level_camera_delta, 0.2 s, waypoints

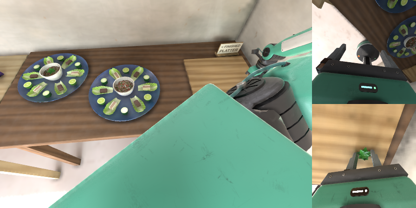R 528 610 523, 0 100 1, 94 0 35, 41. L -514 292 225, 0 100 0, 76 0 64, 110. Head -40 58. Camera 642, 0 85 53, 100 0 0

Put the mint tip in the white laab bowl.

R500479500500500500495 L499500499500499500500
